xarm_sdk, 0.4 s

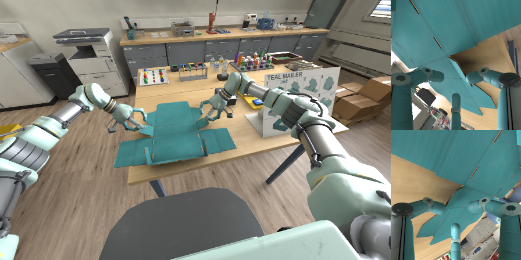R 616 -164 52, 1 59 -81, 2 81 59, 44, tips 0 -28 130, 26 15 132, -27 15 132. L 618 149 51, 0 -59 -81, 1 81 -59, 44, tips 0 28 131, 26 -16 133, -27 -16 133. Base. Head -11 46. Camera 106 -16 510, 68 -14 -72, -19 -98 0
right.set_servo_cartesian([615.6, -164.4, 51.6, 143.9, 0.1, 178.8])
right.set_gripper_position(261)
right.move_thumb(0.0, -28.0, 130.1)
right.move_index(26.4, 15.3, 132.4)
right.move_middle(-26.9, 15.4, 132.5)
left.set_servo_cartesian([618.0, 148.7, 50.9, -144.0, 0.0, 179.5])
left.set_gripper_position(264)
left.move_thumb(0.0, 28.4, 130.5)
left.move_index(26.4, -15.6, 132.7)
left.move_middle(-27.0, -15.5, 132.5)
base.move(0.0, 0.0, 0.0)
head.move(-11.2, 45.8)

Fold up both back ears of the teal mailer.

right.set_servo_cartesian([615.8, -131.7, 74.5, 142.1, -0.1, 179.2])
right.set_gripper_position(262)
right.move_thumb(0.0, -28.0, 132.1)
right.move_index(26.7, 15.3, 132.5)
right.move_middle(-27.2, 15.5, 132.6)
left.set_servo_cartesian([617.0, 116.3, 74.3, -142.2, 0.0, 179.5])
left.set_gripper_position(257)
left.move_thumb(0.0, 26.6, 132.3)
left.move_index(26.6, -15.9, 132.4)
left.move_middle(-26.8, -15.5, 132.0)
base.move(0.0, -0.1, 0.0)
